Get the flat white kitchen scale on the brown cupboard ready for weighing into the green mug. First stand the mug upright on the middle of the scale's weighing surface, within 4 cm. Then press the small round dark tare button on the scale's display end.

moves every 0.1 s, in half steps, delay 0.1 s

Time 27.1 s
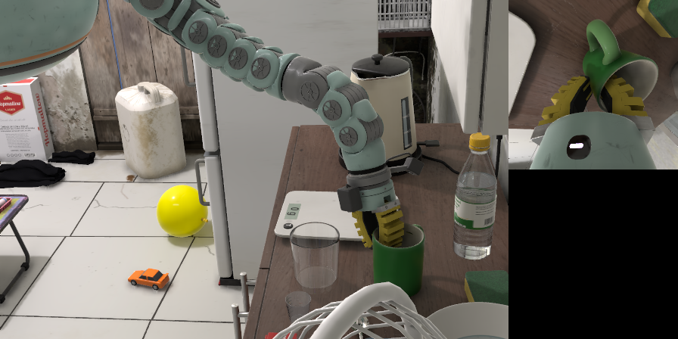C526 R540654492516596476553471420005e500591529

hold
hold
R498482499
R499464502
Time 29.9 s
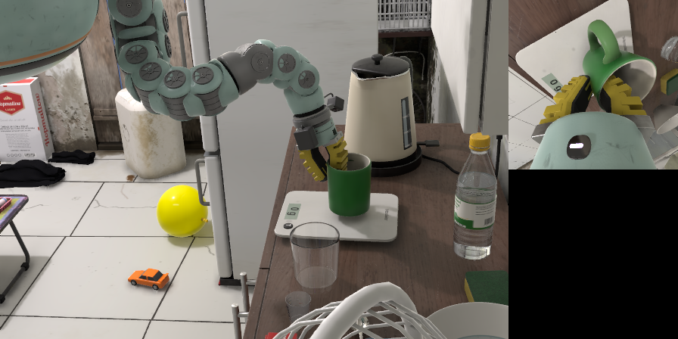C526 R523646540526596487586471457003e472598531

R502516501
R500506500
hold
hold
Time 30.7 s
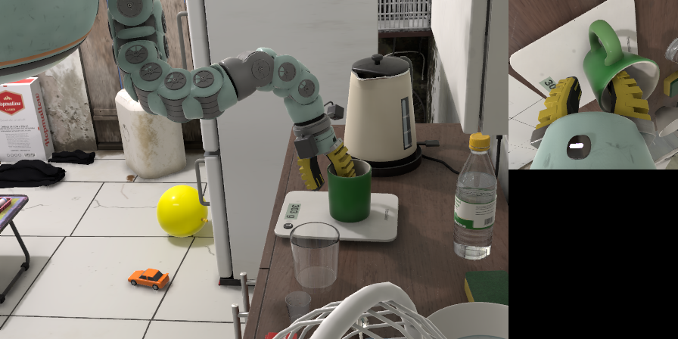C526 R523650540526596487586470457040e471600532

hold
R499484502
R497466503500500500460
R497444503502500501500
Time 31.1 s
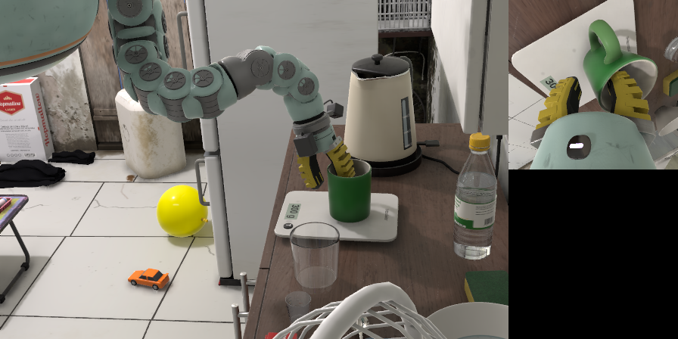C526 R522648540526596487585470457040e471600532

R493436499e506466484
R476442485502492501500e486466470
R459462468499484502500
R440496450500476503500
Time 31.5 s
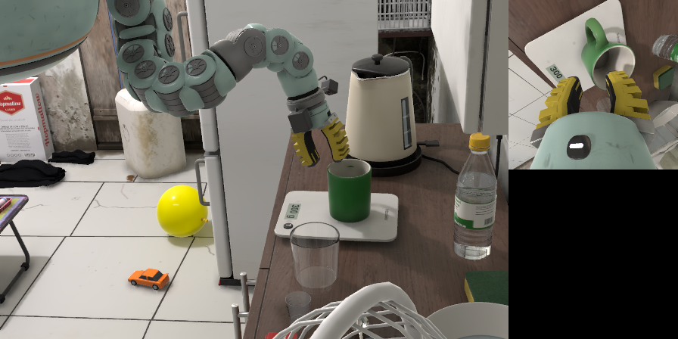C526 R520636539527595488587470460033e471594529

R436526443500474503500e415506467
R445552451502476501500e419528487
R462564465500482500500e440542506
R476558479500488500500e460540513
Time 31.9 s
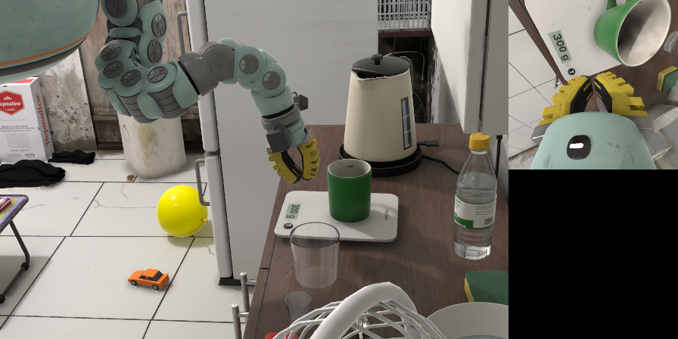C526 R508642529528596493592471475000e456595523

R483542486e475526511
R491526492498496499500
R497514497
R498506499
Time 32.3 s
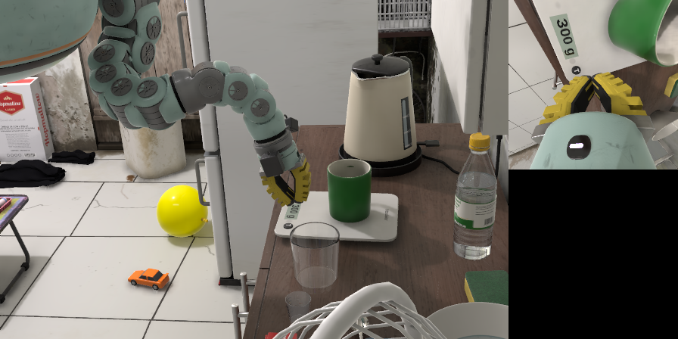C526 R506649527529596494593470479000e450600525

hold
R500500500
hold
hold
R500514500
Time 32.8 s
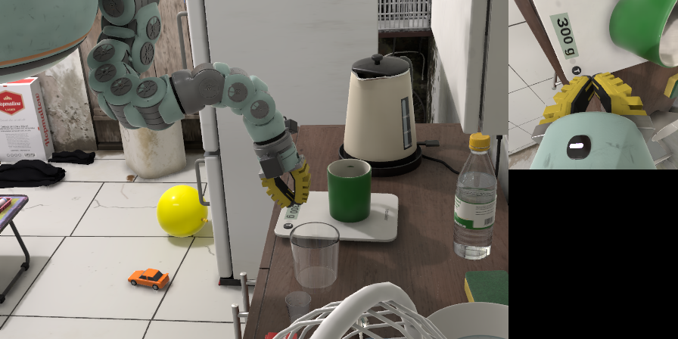C526 R505650527529595493593470479000e450601525

R501528498
R501540496
R501542496
R501536498
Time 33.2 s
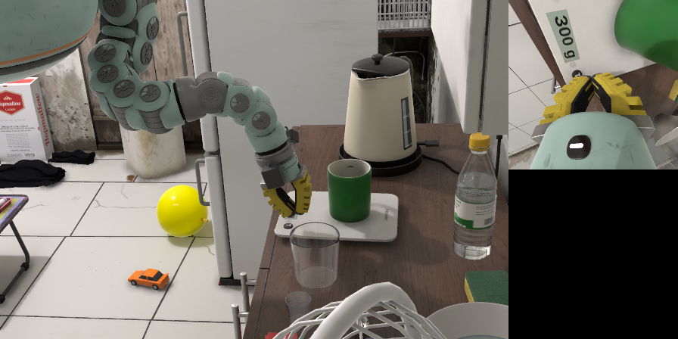C526 R506656527528596494593471479000e450603525

R501526498
R501520498
R498518499
hold
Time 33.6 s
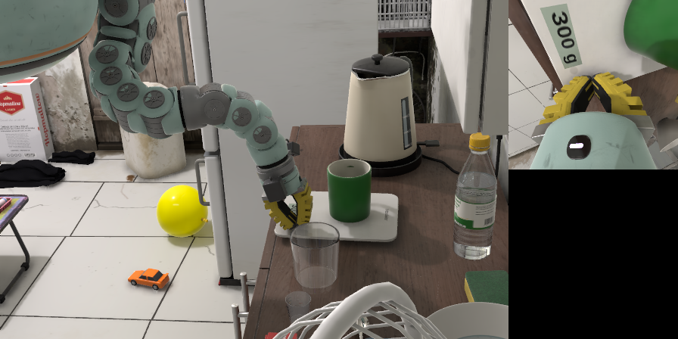C526 R506661526529596494593471479000e451605526

R497508500
hold
hold
R497490500
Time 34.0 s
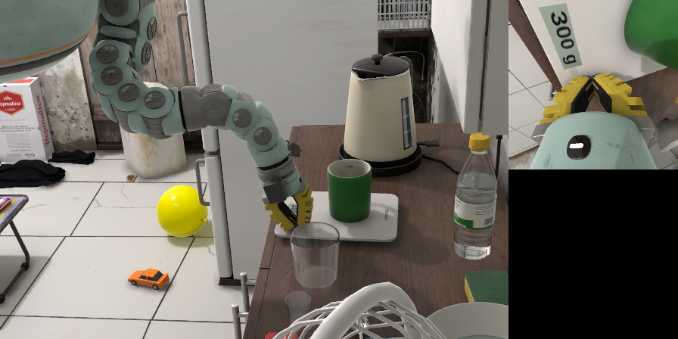C526 R506662526529596494593471479000e451605526

R497470500500500500540
R492442494500500500540e492480494
R489424482500500500540
R476416464500502500540
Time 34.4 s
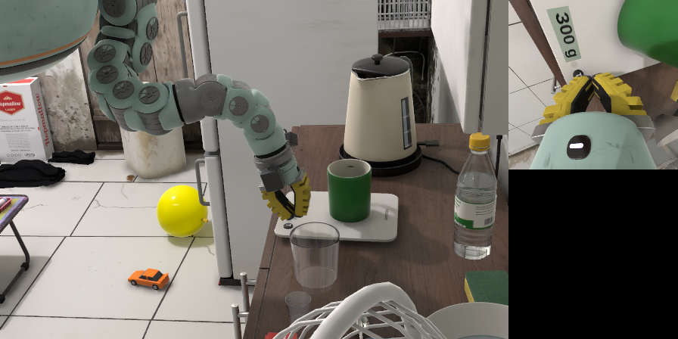C526 R505654526529596494593470479000e450603526

R465420449502502501540
R458424441502500501540
R460428442502500501540
R468440454502500501540e477466468
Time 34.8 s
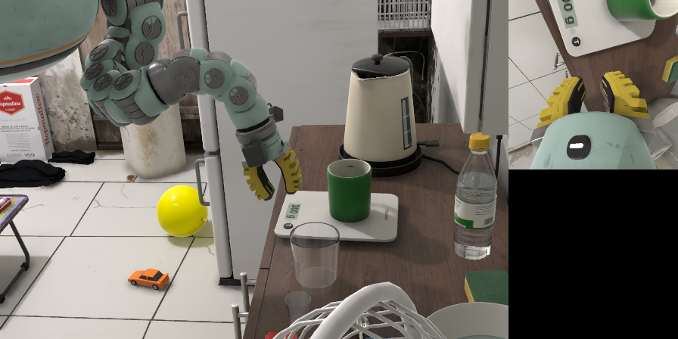C526 R498637516529595493593470479032e444596521

R476458467502500501540e482466472
R489478482502500501540e491476482
R495492493500500500534
hold
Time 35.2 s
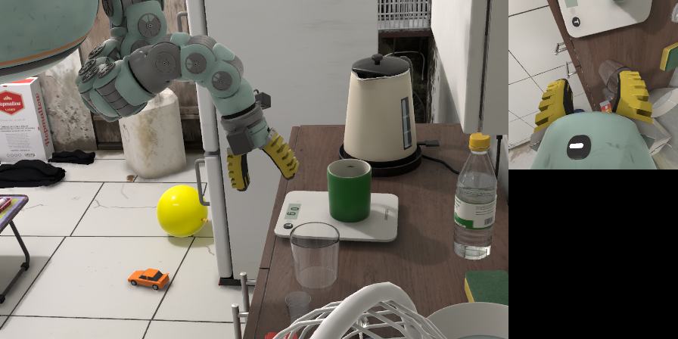C526 R494630510529596494593471479066e440590516

hold
hold
hold
hold
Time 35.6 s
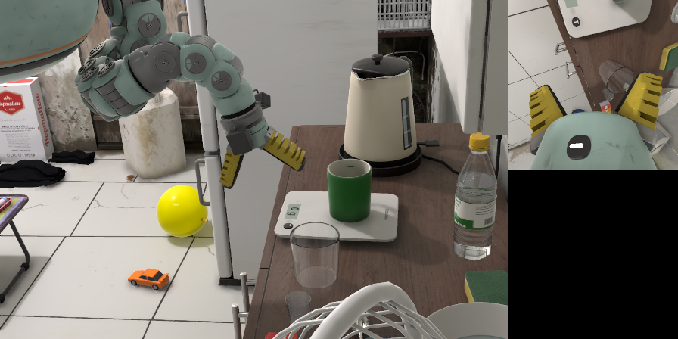C526 R494630510529595493593470479087e440590516

hold
hold
hold
hold
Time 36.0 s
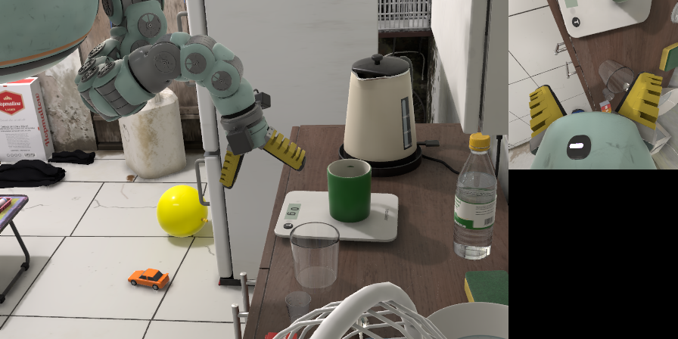C526 R494630510529595493593470479087e440590516

hold
hold
hold
hold
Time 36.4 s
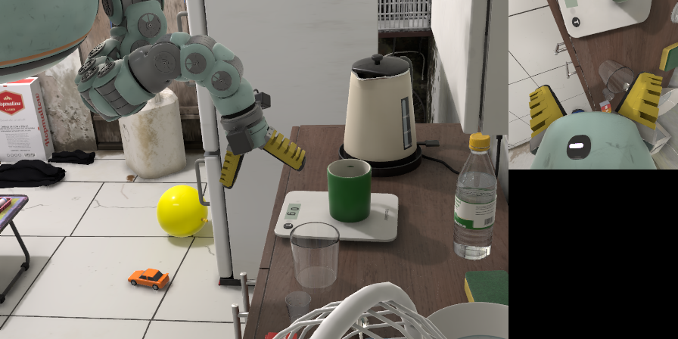C526 R494630510529595493593470479087e440590516

done
